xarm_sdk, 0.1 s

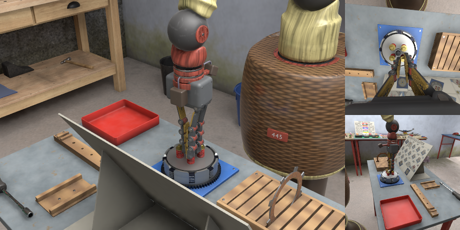R 493 -102 94, 0 0 -100, 5 100 0, 10. Camera 1154 331 620, -71 -51 -49, -57 82 -3
arm.set_servo_cartesian([493.4, -102.0, 94.3, -180.0, -0.2, 176.9])
arm.set_gripper_position(63)

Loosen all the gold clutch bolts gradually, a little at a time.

arm.set_servo_cartesian([492.8, -103.1, 100.1, -180.0, -0.2, 176.0])
arm.set_gripper_position(138)
